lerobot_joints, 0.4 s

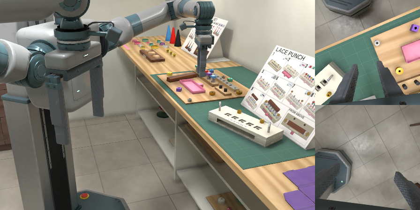R joints -1 116 21 119 -58 92 -145, 400 -450 1072, 0 0 -100, 0 -100 0, 128. L joints 117 66 -104 123 -75 93 -100, 472 356 962, 0 0 -100, -41 91 -1, 44. Torso joints 588. Base. Camera 774 -987 1382, -32 86 -39, 94 35 0
{"right_j1.pos": -1.5, "right_j2.pos": 116.0, "right_j3.pos": 20.6, "right_j4.pos": 119.0, "right_j5.pos": -58.2, "right_j6.pos": 92.4, "right_j7.pos": -145.2, "right_grip.pos": 100, "left_j1.pos": 117.4, "left_j2.pos": 65.9, "left_j3.pos": -103.5, "left_j4.pos": 122.6, "left_j5.pos": -74.6, "left_j6.pos": 93.5, "left_j7.pos": -99.9, "left_grip.pos": 34, "t1.pos": 587.9, "forward.pos": 0.0, "left.pos": 0.0, "turn_left.pos": 0.0}

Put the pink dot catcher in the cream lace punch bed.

{"right_j1.pos": -1.6, "right_j2.pos": 116.0, "right_j3.pos": 20.6, "right_j4.pos": 119.0, "right_j5.pos": -58.3, "right_j6.pos": 92.3, "right_j7.pos": -145.2, "right_grip.pos": 100, "left_j1.pos": 116.7, "left_j2.pos": 79.2, "left_j3.pos": -107.2, "left_j4.pos": 120.5, "left_j5.pos": -81.4, "left_j6.pos": 95.3, "left_j7.pos": -109.0, "left_grip.pos": 34, "t1.pos": 588.1, "forward.pos": 0.0, "left.pos": 0.0, "turn_left.pos": 0.0}
